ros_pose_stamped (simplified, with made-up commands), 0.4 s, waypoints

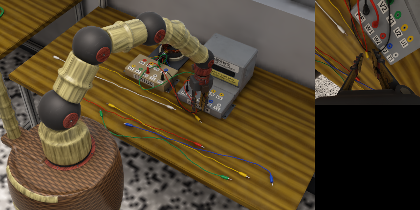R 673 -165 75, -1 1 -100, 80 -60 -1, 28. Base. Camera -552 -735 1511, 57 37 -73, 55 -84 1
pose: {position: {x: 0.6727, y: -0.1653, z: 0.0752}, orientation: {x: -0.894, y: -0.449, z: 0.003, w: 0.004}}
gripper: {position: 0.0282}
base: {forward: 0.0000, left: 0.0000, turn_left: 0.000}

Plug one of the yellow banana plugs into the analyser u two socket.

pose: {position: {x: 0.6628, y: -0.1777, z: 0.0602}, orientation: {x: -0.871, y: -0.491, z: 0.003, w: 0.004}}
gripper: {position: 0.0201}
base: {forward: -0.0001, left: 0.0001, turn_left: 0.000}
